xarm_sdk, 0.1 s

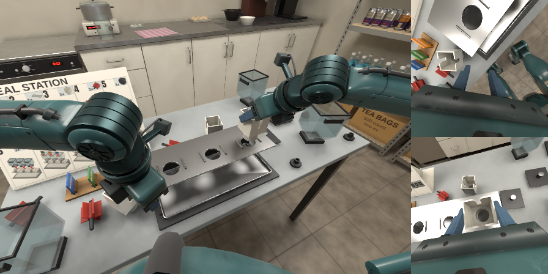R 481 -220 205, 65 17 -74, 27 -96 1, 61. L 314 73 154, 16 4 -99, -77 -62 -15, 41. Base. Camera 111 -15 483, 73 -13 -67, -18 -98 0
right.set_servo_cartesian([481.0, -220.3, 205.2, 178.9, -41.9, 16.4])
right.set_gripper_position(474)
left.set_servo_cartesian([313.7, 72.5, 154.2, -171.6, -4.0, -51.4])
left.set_gripper_position(319)
base.move(0.0, 0.0, 0.0)

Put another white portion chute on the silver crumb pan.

right.set_servo_cartesian([481.5, -220.4, 205.6, 178.9, -41.8, 16.4])
right.set_gripper_position(440)
left.set_servo_cartesian([349.2, 120.4, 147.5, -176.5, -2.1, -43.3])
left.set_gripper_position(570)
